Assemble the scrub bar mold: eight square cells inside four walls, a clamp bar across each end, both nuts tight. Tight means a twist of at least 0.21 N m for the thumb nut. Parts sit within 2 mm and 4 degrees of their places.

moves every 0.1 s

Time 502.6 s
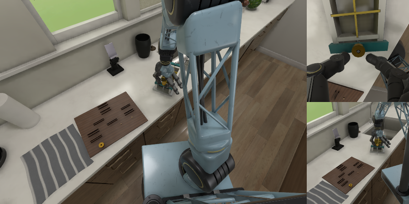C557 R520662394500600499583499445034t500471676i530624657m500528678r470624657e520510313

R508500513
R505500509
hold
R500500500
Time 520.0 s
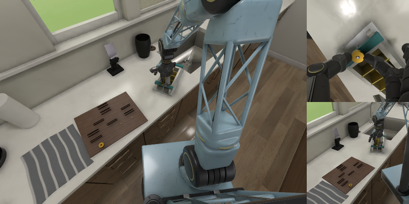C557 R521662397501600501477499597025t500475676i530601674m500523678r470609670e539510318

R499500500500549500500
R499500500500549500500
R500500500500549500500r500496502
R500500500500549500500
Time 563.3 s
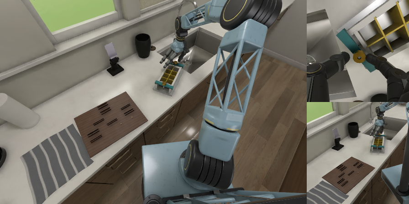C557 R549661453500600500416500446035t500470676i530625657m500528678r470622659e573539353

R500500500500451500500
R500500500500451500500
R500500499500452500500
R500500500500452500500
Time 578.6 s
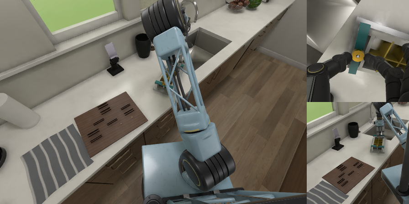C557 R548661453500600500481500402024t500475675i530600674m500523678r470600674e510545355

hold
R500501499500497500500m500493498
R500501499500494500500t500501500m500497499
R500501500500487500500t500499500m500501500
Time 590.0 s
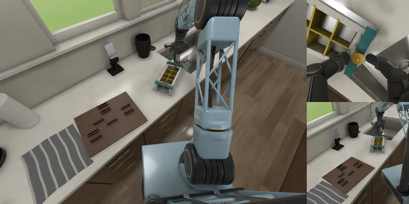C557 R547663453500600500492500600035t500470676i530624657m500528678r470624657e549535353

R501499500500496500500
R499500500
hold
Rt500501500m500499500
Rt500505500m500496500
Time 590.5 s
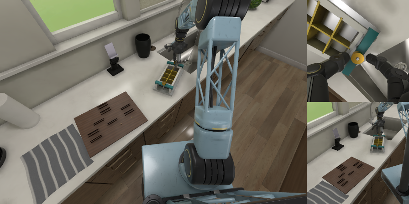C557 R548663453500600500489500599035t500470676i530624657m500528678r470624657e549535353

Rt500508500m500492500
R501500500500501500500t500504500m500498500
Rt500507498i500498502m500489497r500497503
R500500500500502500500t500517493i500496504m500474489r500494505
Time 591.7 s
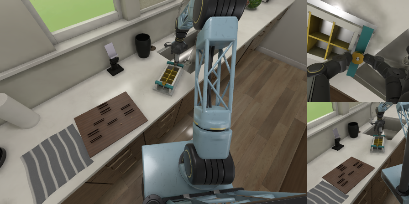C557 R548663453500600500511500599022t500476675i530607670m500521677r470606671e547535353

R500499500500511500500i500492505r500492505
R500499499500510500500i500491504r500493503
R500499499500510500500
R500499500499510500500i500495502r500497501
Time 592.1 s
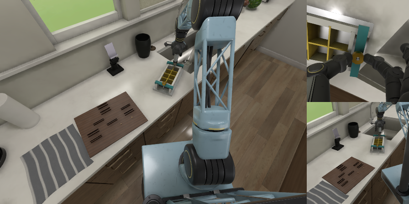C557 R548663453500600501526499597022t500476675i530597675m500521677r470597675e545535353

R500499500499510500500r500498501
R500499500500510500500
R500499499500511500500
R500499499500511500500
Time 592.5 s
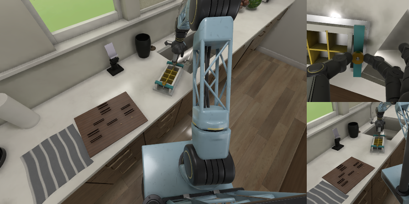C557 R548663453500600500540500592022t500476675i530595676m500522677r470595676e543535353

R500500500500510500500
R500499499500510500500
R500499499499510500500
R500500499499511500500
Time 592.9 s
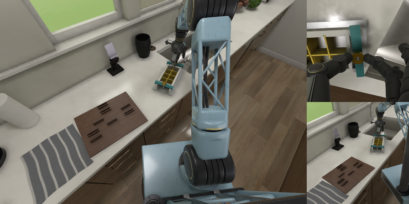C557 R548663453500600500553500585022t500476675i530595676m500522677r470595676e542535353

R500500499500511500500
R500499499500510500500
R500499499500510500500
R500500499500510501500
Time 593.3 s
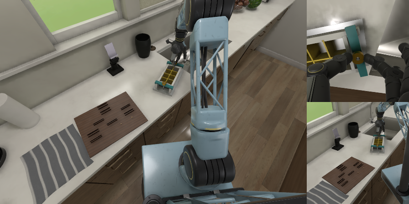C557 R548663453501600500564499577022t500476675i530595676m500522677r470595676e540535353

R500499499500510501500
R500500499499508500500
R500500499499505500500
R500499499500504500500
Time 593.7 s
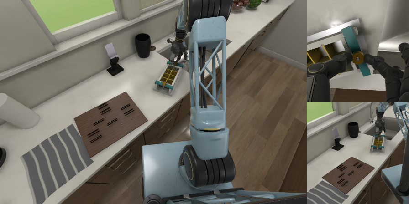C557 R548663453500600500572500569022t500477675i530595676m500522677r470595676e539536353

R500499499500504500500
R499500499500504500500
R499500499499503500500
hold
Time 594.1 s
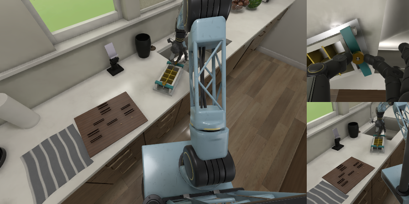C557 R548663453500600500575499566022t500477675i530595676m500522677r470595676e538536353

R500500500500500500500
hold
hold
R500500500500500500500
hold
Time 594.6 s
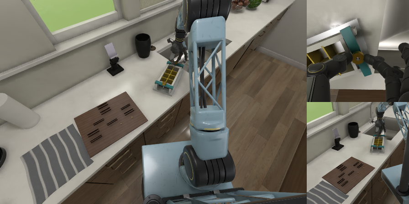C557 R548663453501600501575499566022t500477675i530595676m500522677r470595676e538535353

R500500499500502500500
R500500499500508500500
R500500500500512500500
R500500500500510501500
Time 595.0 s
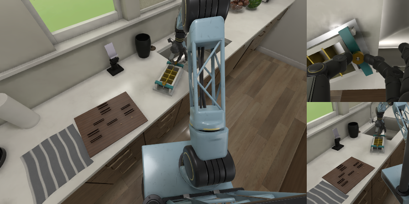C557 R548663453501600501580499559022t500477675i530595676m500522677r470595676e537536353

hold
hold
R500500499499498500500t500519493m500470487
R500500499499495500500t500506498m500491497
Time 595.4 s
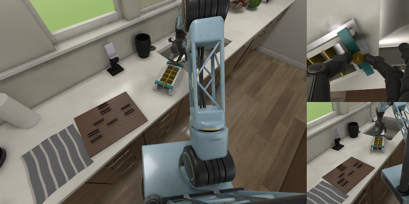C557 R548663453500600501582499557022t500477675i530595676m500522677r470595676e537536353

R500500500500488500500t500499500m500499500
R500500500500479500500m500501500
R500500500500467500500t500499500
R500500500500457500500t500499500
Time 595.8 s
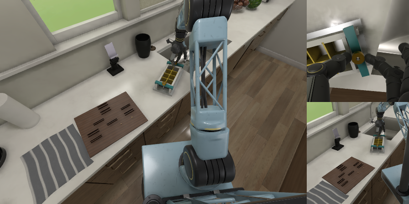C557 R548663453500600500562499578027t500474675i530595676m500525678r470595676e540535353

R501499500501452500500t500497500m500501500
R501498500501451500500m500502499
R501499500500454500500
R500500500500470500500t500499499m500501500
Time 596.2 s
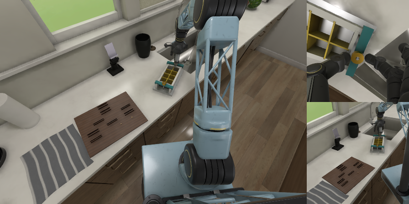C557 R548663453500600501500499600031t500472675i530595676m500526677r470595676e548535353

R500500500i500505498r500505497
Rt500499500i500517491m500501501r500516491
Rt500499501i500520489m500501501r500517491
Rt500499501i500519488r500516490
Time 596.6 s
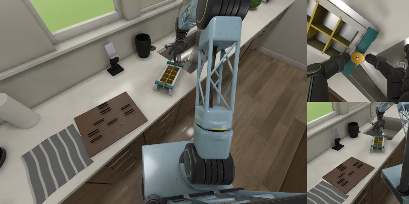C557 R548663453500600501489499599033t500471675i530608669m500527678r470607670e550535353

R500500499t500501501i500517487m500498500r500517487
R499500498t500505501i500511491m500495500
Rt500508500
Rt500505500m500495500r500504497
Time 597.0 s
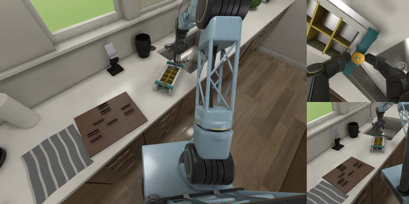C557 R548663453500600501490499599028t500474676i530624658m500525678r470623658e549534353

R500500500500501500500t500502500m500501500
Rt500510496i500497502m500484494r500497503
R500500500500502500500t500520492i500493506m500468486r500493506
R500500500500504500500t500529487i500493506m500457477r500493506
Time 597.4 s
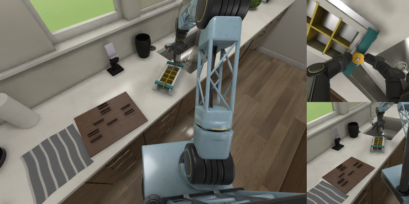C557 R548663453500600501491499600023t500476675i530622659m500523677r470622659e549534353

R500500500500504500500i500492506r500492506
Rt500528487i500492506r500492506
Ri500492506r500492506
Ri500492505r500492505
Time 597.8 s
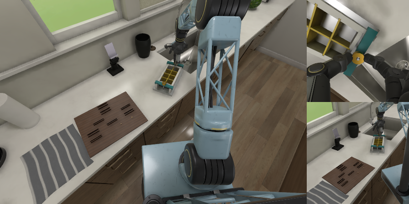C557 R548663453500600501494499600022t500477675i530612667m500522677r470613666e549534353

Ri500492505r500492505
R500499500500501500500i500492505r500492505
R500499500499505500500i500492505r500492505
R500499500499508500500i500492504r500492505
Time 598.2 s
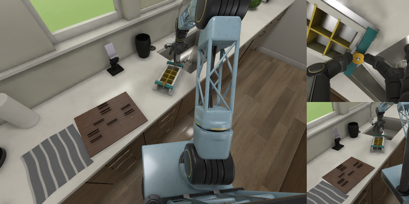C557 R548663453500600501497499600022t500477675i530603673m500522677r470604672e549535353

R500499500500506500500
hold
R500499500500501500500i500497501r500499500
hold
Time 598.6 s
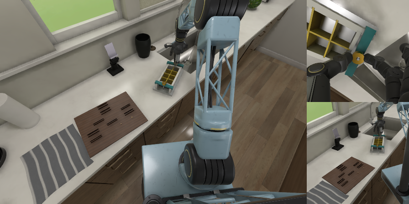C557 R548663453500600501502499600022t500477675i530596676m500522677r470598676e548535353

hold
Rr500498500
hold
Rr500497501
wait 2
R500499500500504500500
R500499500500506500500
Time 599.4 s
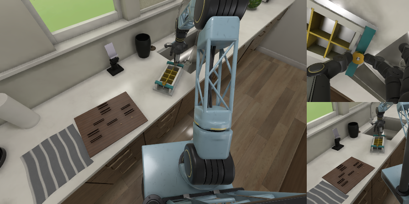C557 R548663453500600501504499600022t500477675i530595676m500522677r470595676e548535353

R500499500500505500500
hold
hold
R500499500500503500500
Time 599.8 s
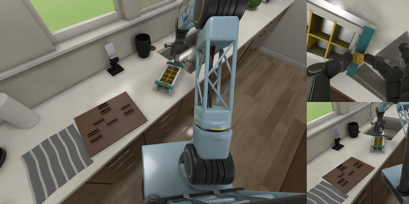C557 R548663453500600501507499600022t500477675i530595676m500522677r470595676e547534353

R500499500500505500500
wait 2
Rt500521491m500467485
Rt500507497m500488496
Rt500499500m500500501
Rm500501500
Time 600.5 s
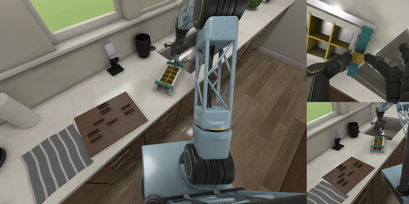C557 R548663453500600501510499599025t500475676i530595676m500523678r470595676e547534353

R500499499
Rt500500499m500500499
Rt500498499m500502499
Rt500496499m500503499
Rt500496500
Ri500505497r500506497
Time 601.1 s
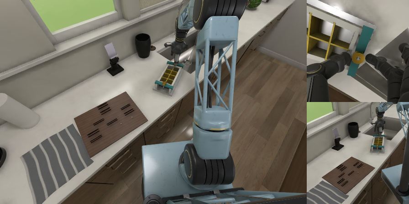C557 R548663453500600501511499599033t500471675i530595676m500527677r470595676e547534353

Ri500515492m500501501r500516492
Rt500499501i500517491r500517491
Ri500521487r500516490
Ri500516489r500515489
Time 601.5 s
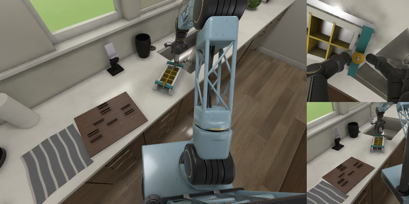C557 R548663453500600501511499599035t500470676i530616664m500528678r470613666e547534353

Ri500511491r500513490
R500500500i500506495
Ri500503497r500504496
Ri500505496r500502498
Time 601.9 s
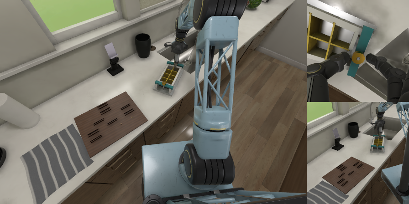C557 R548663453500600501511499599035t500470676i530622659m500528678r470623658e547534353

Ri500503497
hold
hold
R500500500500513500500
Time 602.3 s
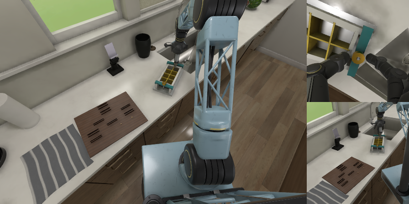C557 R548663453500600501512499599035t500470676i530625657m500528678r470625657e547534353

R500500500499526500500
R499500500499534500500
R499500500500534500500
R500500500500533500500
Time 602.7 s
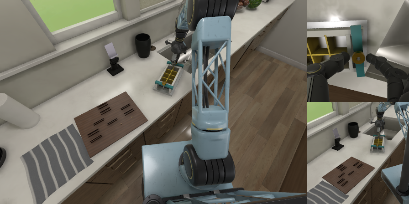C557 R548663453500600501555499583035t500470676i530625656m500528678r470625657e542535353

R500500500500531500500
R500500500500520500500
hold
hold
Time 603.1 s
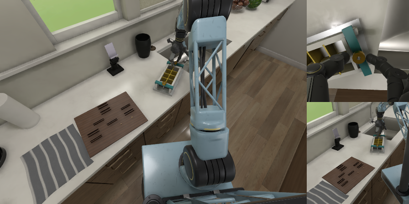C557 R548663453500600501573499568035t500470676i530625656m500528678r470625657e538535353

hold
R500501500500500500500
hold
R501500501
hold
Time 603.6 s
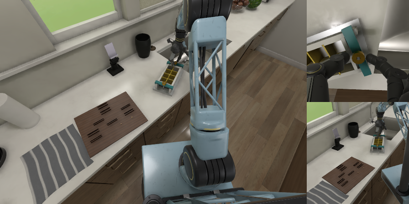C557 R548663453500600501573499568035t500470676i530625656m500528678r470625657e538535353

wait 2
Rt500503500m500496500
Rt500507500m500493500
Rt500510500m500494500
Rt500505500m500499500
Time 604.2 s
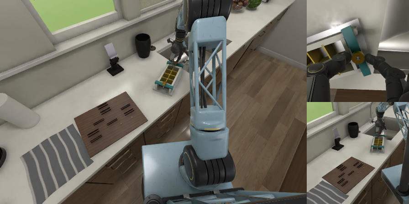C557 R548663453500600501573499568027t500475676i530625656m500525679r470625657e539535353

Rt500504499i500499501m500492498r500499501
Rt500514494i500494505m500475490r500494505
Rt500524489i500493506m500460480r500493506
Rt500528487i500493506m500456477r500492506
Rt500528487i500492506m500456477r500492506
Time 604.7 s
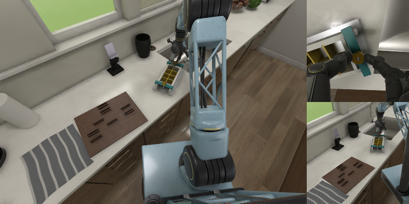C557 R548663453500600501573499568023t500477675i530619662m500523678r470618662e539535353

Ri500492506m500457477r500492506
Ri500492506r500492505
Ri500492505r500492505
Ri500492505r500492505
